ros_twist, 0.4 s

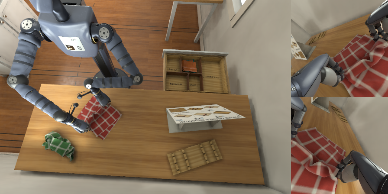R 602 72 184, -3 5 -100, 52 86 2, 1, tips 16 35 125, 21 50 125, 4 51 126, -13 47 121, -27 49 109. L 443 175 201, 5 -2 -100, -70 -72 -2, 0, tips 15 -36 124, 22 -48 125, 4 -47 125, -13 -47 122, -28 -49 109. Base. Camera 681 488 1202, -30 0 -95, -5 100 1

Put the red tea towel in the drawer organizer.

right_twist: {linear: {x: 0.000, y: 0.000, z: 0.039}, angular: {x: 0.00, y: 0.00, z: 0.00}}
right_gripper: {position: 0.000}
right_thumb: {thumb_x: 0.000, thumb_y: 0.000, thumb_z: 0.000}
right_index: {index_x: 0.000, index_y: 0.000, index_z: 0.000}
right_middle: {middle_x: 0.000, middle_y: 0.000, middle_z: 0.000}
right_ring: {ring_x: 0.000, ring_y: 0.000, ring_z: 0.000}
right_little: {little_x: 0.000, little_y: 0.000, little_z: 0.000}
left_twist: {linear: {x: 0.000, y: 0.000, z: 0.000}, angular: {x: 0.00, y: 0.00, z: 0.00}}
left_gripper: {position: 0.001}
left_thumb: {thumb_x: 0.000, thumb_y: 0.000, thumb_z: 0.000}
left_index: {index_x: 0.000, index_y: 0.000, index_z: 0.000}
left_middle: {middle_x: 0.000, middle_y: 0.000, middle_z: 0.000}
left_ring: {ring_x: 0.000, ring_y: 0.000, ring_z: 0.000}
left_little: {little_x: 0.000, little_y: 0.000, little_z: 0.000}
cmd_vel: {linear: {x: 0.000, y: 0.000}, angular: {z: 0.000}}
